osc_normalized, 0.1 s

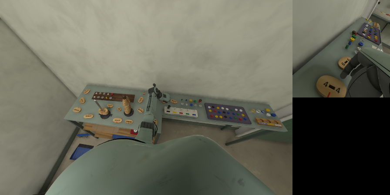R 427 -569 40, 18 -16 -97, -67 -74 0, 36, tips 20 18 148, 20 93 149, 8 54 77, -13 51 68. Base. Head -40 54. Camera 87 -48 886, 46 -38 -81, -64 -77 0

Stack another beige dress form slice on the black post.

[0.000, 0.000, 0.000, 0.000, 0.000, 0.000, 0.38, 0.000, 0.000, 0.000, 0.000, 0.000, 0.000, 0.000, 0.000, 0.000, 0.000, 0.000, 0.000, 0.000, 0.000, 0.000, 0.000, 0.000]
